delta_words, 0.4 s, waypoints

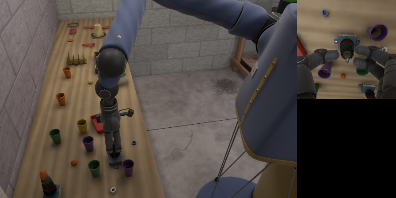R -132 710 648, 0 100 0, 19 0 -98, 31, tips 0 -28 158, 15 26 160, -15 26 160. Camera 1556, 0 60 80, 100 -1 0

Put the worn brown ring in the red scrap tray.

R down 3 ccw 1 close 5t500505500i500496500m500496500
